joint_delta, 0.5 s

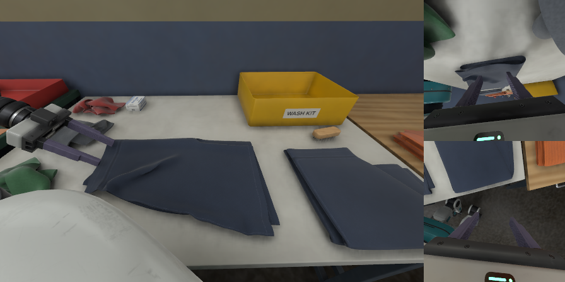R joints 142 57 -109 104 -57 108 -147, 371 -294 193, 0 0 -100, 25 -97 0, 90. L joints 89 131 -90 100 142 -86 92, 225 497 46, 47 -64 -62, 81 59 0, 70. Torso joints 202. Base. Head 36 40. Camera 139 49 361, 62 45 -64, 58 -81 0

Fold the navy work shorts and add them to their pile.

R499498500499500500500500 L506506448510486534470500 B500500500
